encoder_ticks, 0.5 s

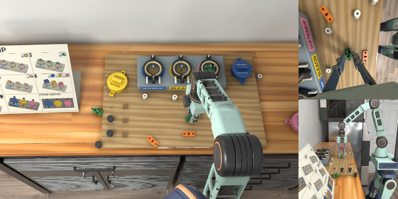R joints 13 11 15 120 -4 50 83, 419 3 55, 0 0 -100, -98 -19 0, 27. Torso joints 441. Base. Camera -56 188 1239, 42 -1 -91, -1 -100 1
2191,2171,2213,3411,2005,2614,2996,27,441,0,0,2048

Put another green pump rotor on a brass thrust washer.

2187,2169,2212,3370,2008,2657,3003,11,441,0,0,2048
